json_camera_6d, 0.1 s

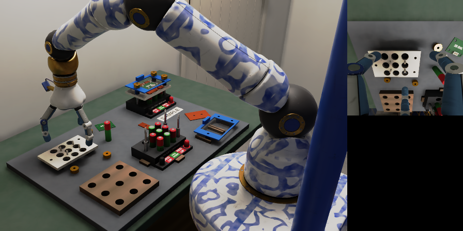R -279 47 1044, -2 88 48, 93 -17 34, 116, tips 0 -65 147, 58 33 147, -58 33 147. Base. Camera 630, 2 -88 -48
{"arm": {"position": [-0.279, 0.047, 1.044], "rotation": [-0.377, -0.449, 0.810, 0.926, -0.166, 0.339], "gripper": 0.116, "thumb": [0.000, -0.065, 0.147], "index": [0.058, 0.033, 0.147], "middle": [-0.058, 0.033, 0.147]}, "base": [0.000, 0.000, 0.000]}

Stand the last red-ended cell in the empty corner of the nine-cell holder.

{"arm": {"position": [-0.236, 0.021, 1.061], "rotation": [-0.376, -0.448, 0.811, 0.926, -0.167, 0.337], "gripper": 0.102, "thumb": [0.000, -0.059, 0.147], "index": [0.049, 0.028, 0.147], "middle": [-0.049, 0.028, 0.147]}, "base": [0.000, 0.000, 0.000]}
